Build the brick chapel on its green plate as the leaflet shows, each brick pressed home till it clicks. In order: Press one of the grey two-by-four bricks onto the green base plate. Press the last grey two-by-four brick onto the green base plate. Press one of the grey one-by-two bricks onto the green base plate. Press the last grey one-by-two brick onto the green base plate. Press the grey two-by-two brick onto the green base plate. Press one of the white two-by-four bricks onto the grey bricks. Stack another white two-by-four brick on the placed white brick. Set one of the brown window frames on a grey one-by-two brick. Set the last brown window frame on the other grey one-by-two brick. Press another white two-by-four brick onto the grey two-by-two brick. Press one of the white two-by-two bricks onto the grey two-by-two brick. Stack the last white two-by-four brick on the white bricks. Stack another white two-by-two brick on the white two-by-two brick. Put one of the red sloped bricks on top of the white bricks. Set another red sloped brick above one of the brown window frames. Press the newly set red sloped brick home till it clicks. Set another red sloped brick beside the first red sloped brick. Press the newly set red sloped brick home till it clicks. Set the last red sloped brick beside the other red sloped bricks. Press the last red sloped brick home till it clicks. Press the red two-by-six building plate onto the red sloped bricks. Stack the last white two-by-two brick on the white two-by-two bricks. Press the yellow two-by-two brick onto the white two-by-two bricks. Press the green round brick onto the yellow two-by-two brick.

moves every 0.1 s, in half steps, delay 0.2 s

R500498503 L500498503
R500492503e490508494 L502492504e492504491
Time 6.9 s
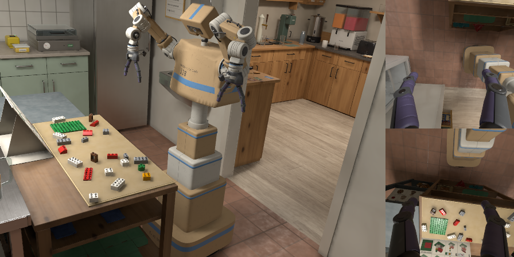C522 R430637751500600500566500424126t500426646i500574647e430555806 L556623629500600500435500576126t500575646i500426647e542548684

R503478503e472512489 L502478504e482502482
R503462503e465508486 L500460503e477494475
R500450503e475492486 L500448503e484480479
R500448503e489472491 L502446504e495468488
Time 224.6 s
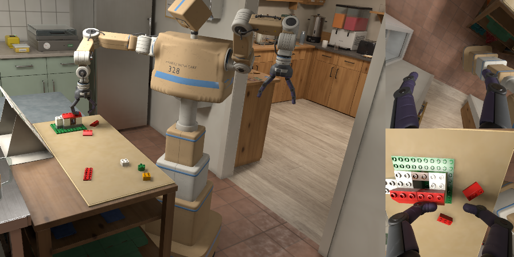C522 R371684713498600498582503558046t500469630i500532631e372591762 L602610623500600500407500536126t500575646i500426647e562540659

R537476524501466498500t500501499
R558490532501444498500t500503496
R561510534501430498500t500504496
R556528531503428499500
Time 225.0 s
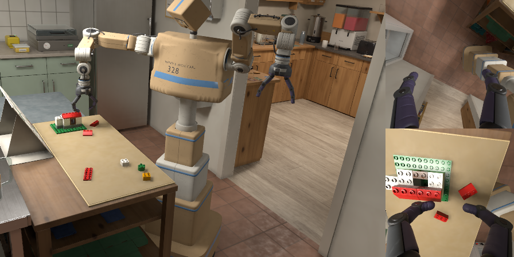C522 R374680716499600499576501565051t500464634i500531630e372590765 L601610623500600500407500536126t500575646i500426647e562540659

R542542524503436499500
R526544516501452498500
R513538509498472499500
R504524505498488499500
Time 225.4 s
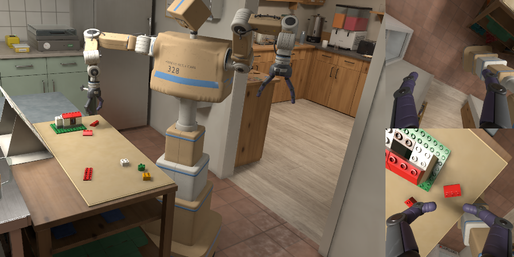C522 R385685721499600500537500593047t500468630i500531630e372592767 L602610623500600500407500536126t500575646i500426647e562540659

R503510504500496500500
hold
hold
R499508502
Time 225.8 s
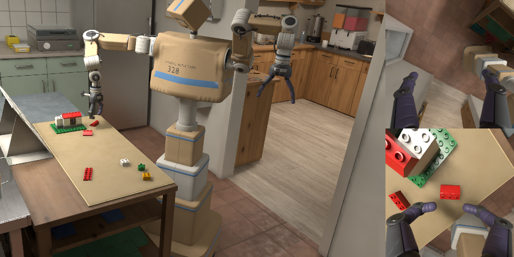C522 R386691723500600500523500597047t500468630i500531630e372594766 L602610623500600500407500536126t500575646i500426647e562540659

R494520503500502500500
R495528504
R499526502
R502520501
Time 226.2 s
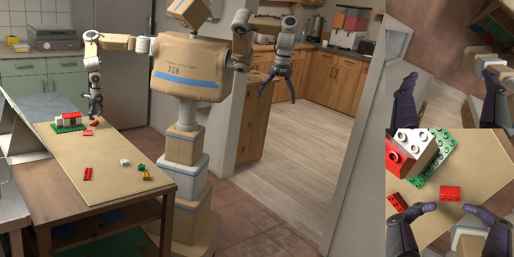C522 R385693723500600500524500597047t500468630i500531630e372595766 L602610623500600500407500536126t500575646i500426647e562540659

R502510501
R504502502
hold
hold
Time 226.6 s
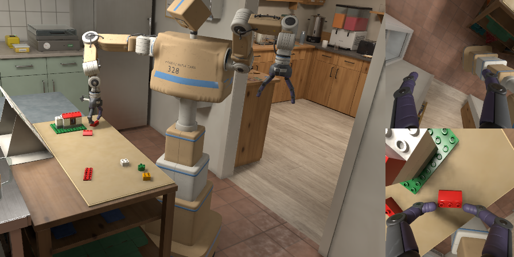C522 R385698723500600500524500597047t500468630i500531630e372596764 L602610623500600500407500536126t500575646i500426647e562540659

hold
hold
hold
R501498503
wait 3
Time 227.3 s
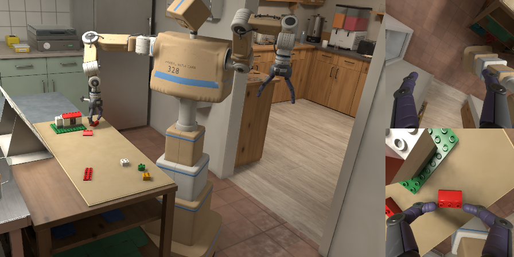C522 R385698723500600500524500597047t500468630i500531630e372596764 L602610623500600500407500536126t500575646i500426647e562540659

R502498501499502502500t500503500i500495501
hold
Ri500495500
Rt500506500i500495500
Rt500506500i500494500
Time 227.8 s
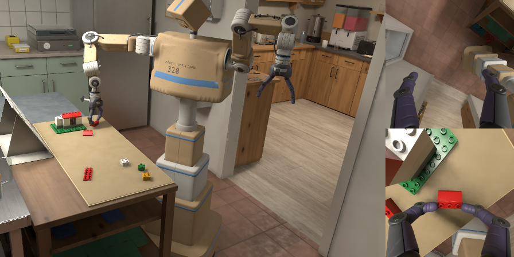C522 R385698723499600500525500597041t500470630i500528631e372596764 L602610623500600500407500536126t500575646i500426647e562540659

Rt500501500i500499500
Rt500502498i500494497
R502496501t500503498i500492496
R502484501i500494497
R502466501t500504499i500495499
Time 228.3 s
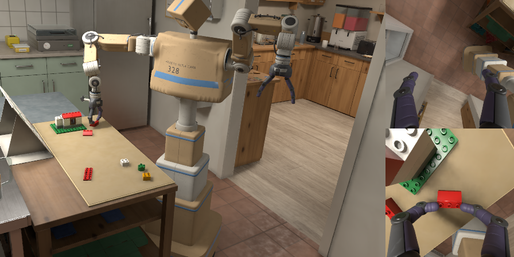C522 R385698723499600500525500597037t500472630i500526631e372596764 L602610623500600500407500536126t500575646i500426647e562540659

R500440500500506500500i500494498
R495418497500512500500t500505498i500493498
R480414492500522500500t500506498i500492497
R463420485501532498500
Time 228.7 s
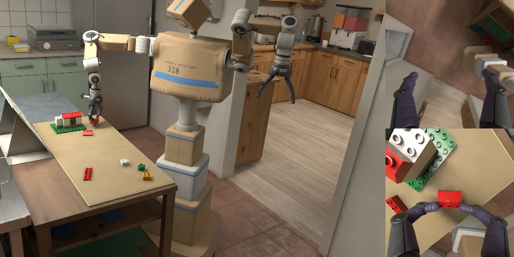C522 R385692723500600499527501596035t500473630i500524630e372595767 L602610623500600500407500536126t500575646i500426647e562540659

R448438479503538499500t500507497i500490496
R438454477502540501500
R434472475502540501500t500508496i500488495
R431480473500540500500
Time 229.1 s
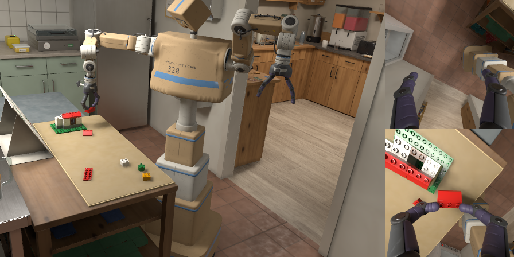C522 R378676720500600499546501589034t500473630i500525630e373592770 L602610623500600500407500536126t500575646i500426647e562540659

R429486472500538500500
R427488471501538503500
R429492472501532503500e499484445
R435500473501526503500
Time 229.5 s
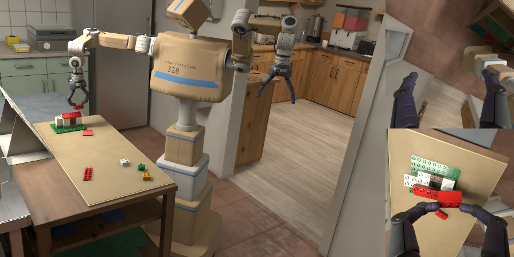C522 R363672714501600500569499573034t500474630i500525630e372590764 L602610623500600500407500536126t500575646i500426647e562540659

R456510481500518504500
R477518492
R493512501
R501502503499500502500
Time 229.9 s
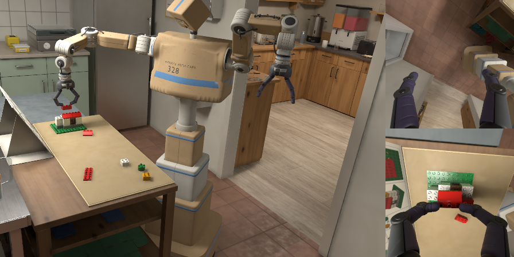C522 R350673709501600500581499558034t500474630i500525630e372588754 L602610623500600500407500536126t500575646i500426647e562540659

hold
hold
hold
hold
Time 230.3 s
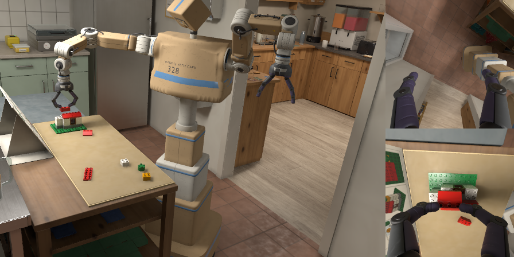C522 R349675709500600500582500557034t500474630i500525630e372588754 L602610623500600500407500536126t500575646i500426647e562540659

hold
R504496500
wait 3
R503500504501502498500
R503504504501504498500
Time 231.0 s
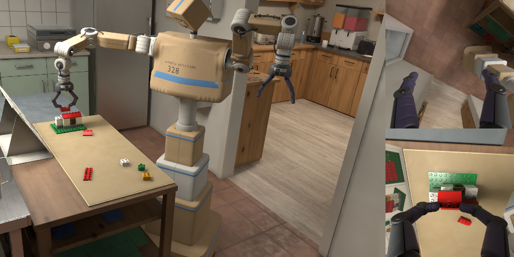C522 R349675708500600500582500557034t500474630i500525630e372588753 L602610623500600500407500536126t500575646i500426647e562540659

R503514504
R504524502
R504526502
R504520500
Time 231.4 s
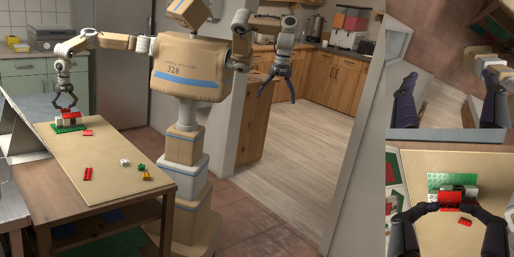C522 R349677709501600501583499556034t500474630i500525630e372589753 L602610623500600500407500536126t500575646i500426647e562540659

R504510500
R503502499
hold
hold
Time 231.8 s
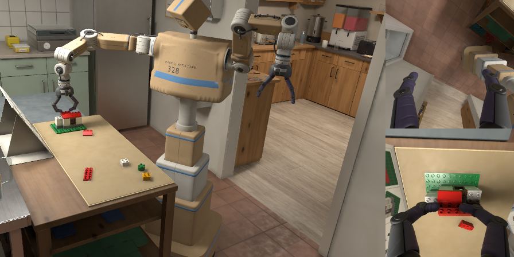C522 R349681708500600501583499556035t500473630i500525630e372591752 L602610623500600500407500536126t500575646i500426647e562540659

hold
R503498499500498500500
R503494499
R503494499500498500500
R504496502
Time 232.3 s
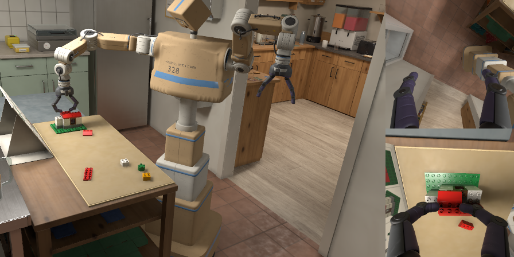C522 R349681708501600501583499556035t500474630i500525630e372591751 L602610623500600500407500536126t500575646i500426647e562540659

R504500502
R504500502
R502500501
hold
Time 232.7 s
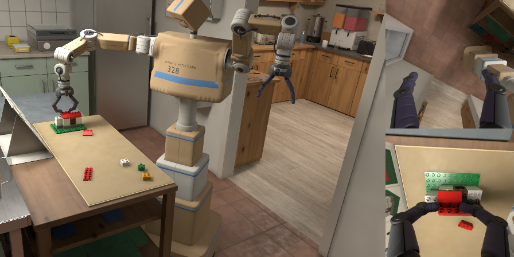C522 R349681708501600501582499557035t500474630i500525630e372591751 L602610623500600500407500536126t500575646i500426647e562540659

hold
R502498501t500504498i500493498
R501496503t500500501i500499500
R497488510t500498500i500502500
R487480516t500495500i500505500
R464484499t500494500i500507500
R446496478
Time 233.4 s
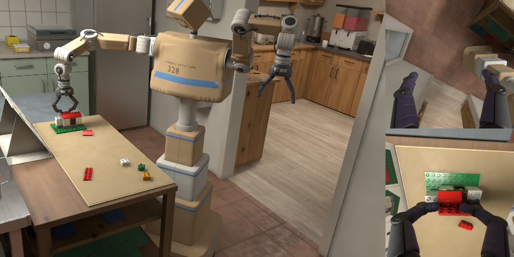C522 R349681708501600501582499557035t500473630i500525631e372591752 L602610623500600500407500536126t500575646i500426647e562540659

R461506475
R488512485
R504512497
R505510503
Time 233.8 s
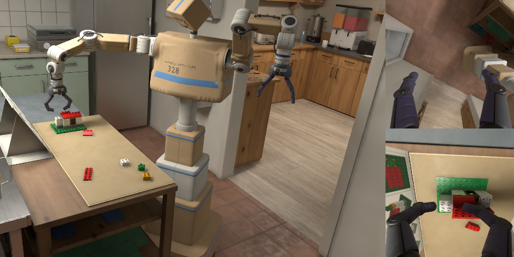C522 R340680706501600501582499557047t500468630i500531631e373591743 L602610623500600500407500536126t500575646i500426647e562540659

R503508504
R501512503
R501514503i500502503
R500516504i500503504
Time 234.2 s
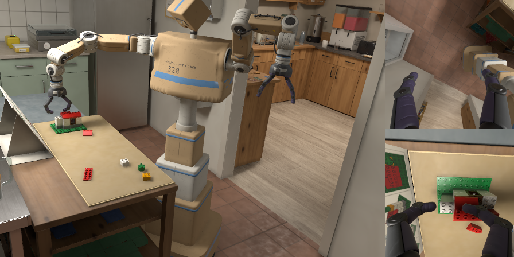C522 R341682706501600501582499557046t500467630i500530629e373592742 L602610623500600500407500536126t500575646i500426647e562540659

R499518506i500504505
R497520505i500505506
Ri500506508
Ri500507509
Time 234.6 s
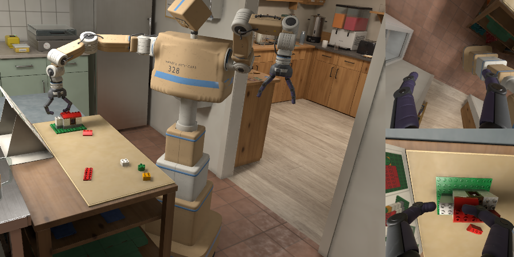C522 R341684706502600501582498557045t500467630i500529626e374593742 L602610623500600500407500536126t500575646i500426647e562540659

R495516504
Ri500508510
R495514504t500500501i500504508
R496506503t500501500i500505508
R499496502i500505509
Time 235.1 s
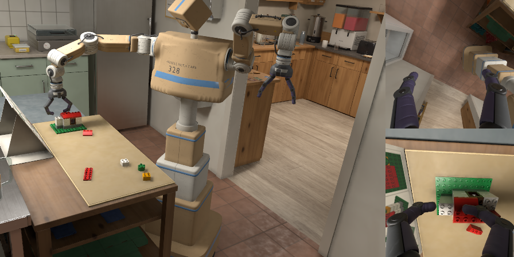C522 R341684706502600501582498557046t500467630i500530626e374593741 L602610623500600500407500536126t500575646i500426647e562540658

R500484500i500506508
R504476500i500506507
R531472493499504502500i500505504
R558472485499510502500i500500499
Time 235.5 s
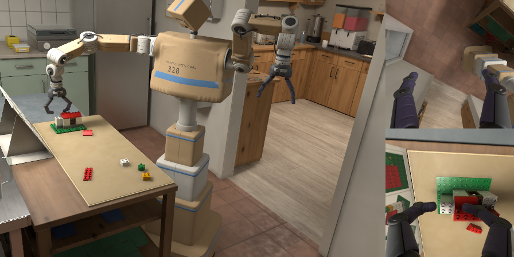C522 R340682705501600501582498557047t500468630i500531632e373592742 L602610623500600500407500536126t500575646i500426647e562540659

R585484475499518502500i500497496e497490519
R597498470500524500500e498496504
R603506466500528500500i500497497e502502488
R603510466501530498500e504506475
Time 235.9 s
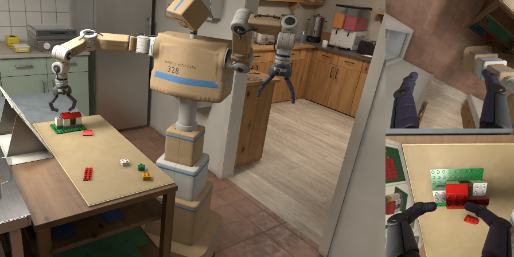C522 R350678702500600500586500551049t500468630i500534634e373590747 L602610623500600500407500536126t500575646i500426647e562540659

R603514466499530497500e505508469
R597522470498528499500
R577532477498522499500
R556540484499516497500
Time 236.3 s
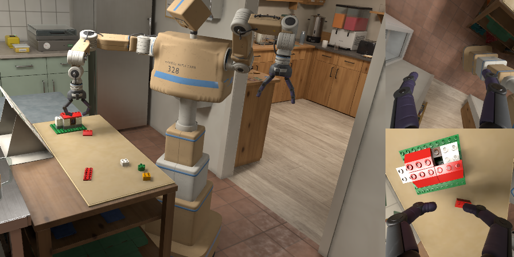C522 R371681695500600500595500532047t500468630i500532631e373591744 L602610623500600500407500536126t500575646i500426647e562540659

R531538492
R513530498500504500500
R504516502
hold
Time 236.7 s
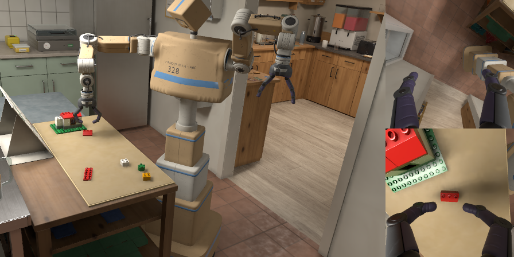C522 R383689691500600500598500521047t500468630i500531631e375595738 L602610623500600500407500536126t500575646i500426647e562540659

hold
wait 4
R499496502
hold
hold
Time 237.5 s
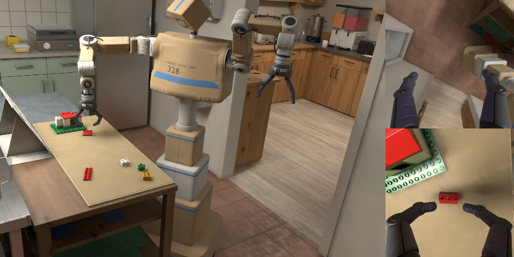C522 R383691691500600500598500520047t500468630i500531631e375596737 L602610623500600500407500536126t500575646i500426647e562540659

hold
R499510502500502500500
R499522502
R499528502500502500500
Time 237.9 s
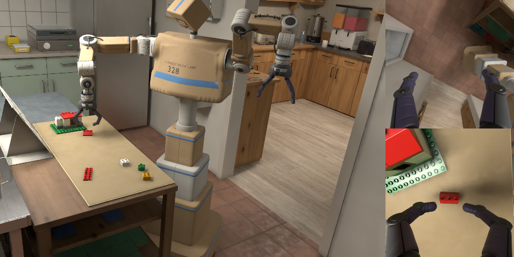C522 R383691691500600500598500520047t500468630i500531631e375596737 L602610623500600500407500536126t500575646i500426647e562540659

R501528503
R501520503
R501512503
hold
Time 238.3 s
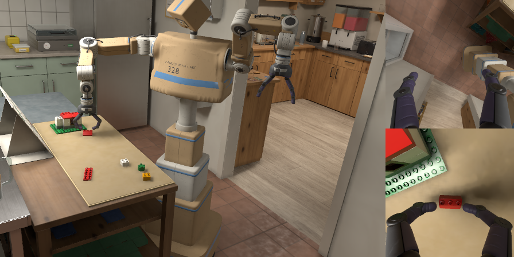C522 R383697691500600501598500519047t500468630i500531631e375599736 L602610623500600500407500536126t500575646i500426647e562540659

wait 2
Rt500503500i500496500
R503498504
Ri500495500
Rt500507500i500495500
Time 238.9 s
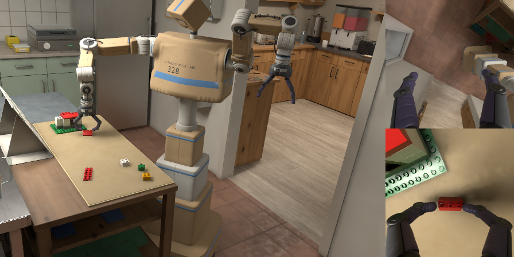C522 R382698691500600500598500519046t500469630i500531631e375600736 L602610623500600500407500536126t500575646i500426647e562540659

Rt500506500i500500499
Rt500500499i500499500
Rt500502498i500493497
R504496502i500491497
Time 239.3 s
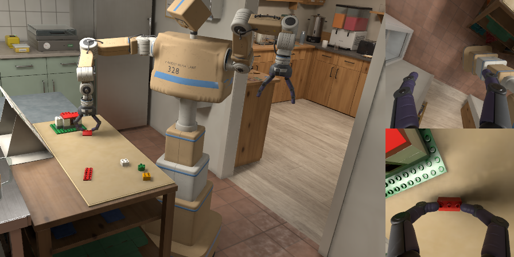C522 R382698691500600500598500519038t500473631i500528631e375600736 L602610623500600500407500536126t500575646i500426647e562540659

R502484501i500493497
R502466501t500503500i500495499
R502442501498500499500t500504499i500495499
R501424503498504499500t500505498i500494498
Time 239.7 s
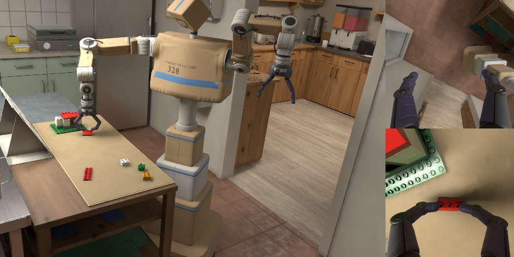C522 R383698691500600500598500519035t500473629i500525630e375599736 L602610623500600500407500536126t500575646i500426647e562540659

R495424509500528500500t500506498i500492498e494462515
R491436513502556501500i500491497e496460512
R485454519502570501500t500507497i500490496e497464514
R481468524500576500500t500507497i500488495e496476521
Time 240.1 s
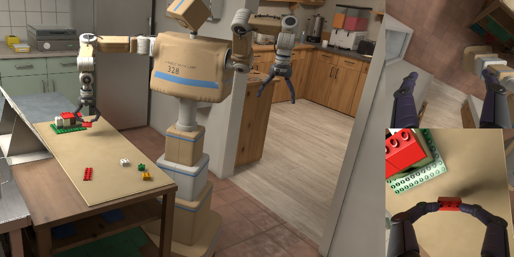C522 R382684691500600499599500511035t500474630i500525630e374593740 L602610623500600500407500536126t500575646i500426647e562540659

R480476526500578500500t500508497e499488520
R480480526501580498500t500509497i500487495e496490521
R480484526501580498500e498492521
R479484523500578500500e499494515
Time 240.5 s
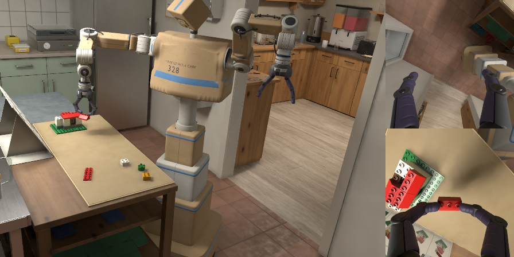C522 R378677695499600499592500460034t500474630i500525631e373587745 L602610623500600500407500536126t500575646i500426647e562540659

R482490527502578501500e498504517
R482486522500578500500e499502515
R481490524500578500500e498500521
R481490524500578500500e500496518
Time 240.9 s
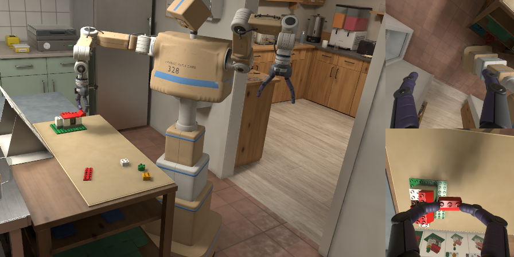C522 R374674700500600500556500417034t500474630i500525631e372587750 L602610623500600500407500536126t500575646i500426647e562540658

R482490527502578501500e499492520
R482490527502576501500
R480492526501576503500
R477492526499578502500
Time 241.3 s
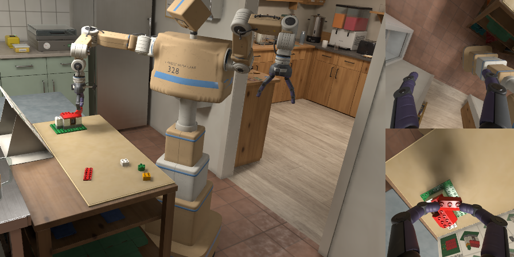C522 R369673705500600500502500400034t500474630i500525631e372586755 L602610623500600500407500536126t500575646i500426647e562540659

R476492528500578500500
R475494530500574500500
R478498529500564500500
R479502527501554503500
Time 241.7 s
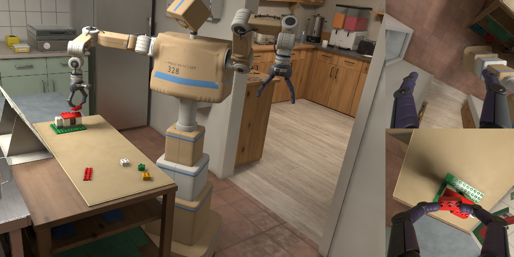C522 R364672711500600500449500414034t500474630i500525631e372588760 L602610623500600500407500536126t500575646i500426647e562540659

R487510520501536503500
R494514511500522500500
R500510504500510500500
hold
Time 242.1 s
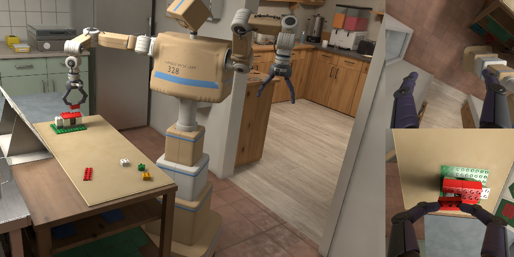C522 R360673716500600500421500439034t500474630i500525631e372589764 L602610623500600500407500536126t500575646i500426647e562540659

hold
hold
hold
hold
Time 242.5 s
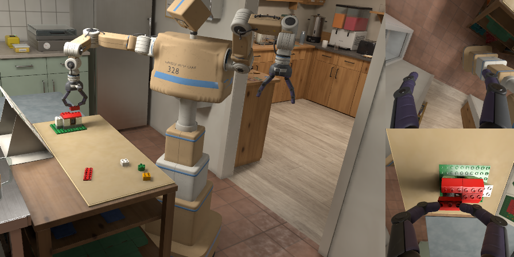C522 R359675716500600501418500443034t500474630i500525631e372590764 L602610623500600500407500536126t500575646i500426647e562540659

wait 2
R504488500500498500500
R504482497
R504490497498498499500
R503502499
hold
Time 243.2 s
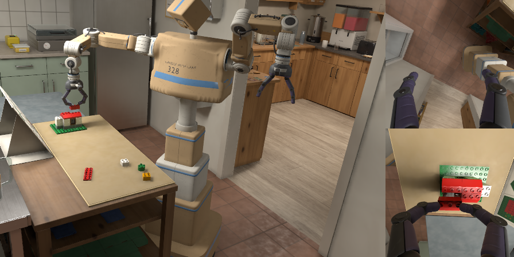C522 R359673715500600500419500442034t500474630i500525631e372590764 L602610623500600500407500536126t500575646i500426647e562540659

hold
hold
R504506502499500502500
R504516502498498504500
R504520502
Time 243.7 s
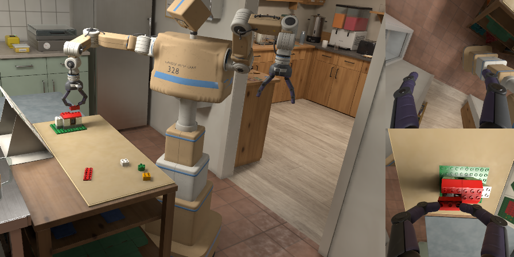C522 R359674715500600500419500442034t500474630i500525631e372590764 L602610623500600500407500536126t500575646i500426647e562540659

R502520501
R503518499
R502516496
R503510499
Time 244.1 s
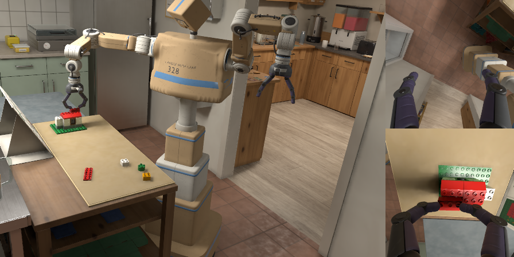C522 R360679715499600499419499441034t500474630i500525631e372591764 L602610623500600500407500536126t500575646i500426647e562540659

hold
R502502501
hold
hold
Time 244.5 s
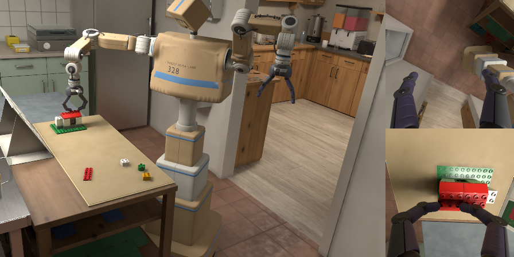C522 R360681715499600499419499441034t500474630i500525631e372592763 L602610623500600500407500536126t500575646i500426647e562540659

R500496500500502500500e501492494
R501494498
R501494498500502500500
R502498501t500509495
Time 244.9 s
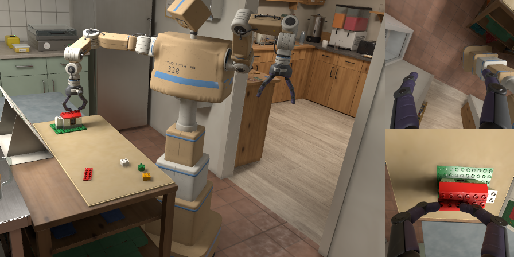C522 R359681714499600499419499442034t500474630i500525631e372591763 L602610623500600500407500536126t500575646i500426647e562540659

R502498501
R504500502
hold
hold
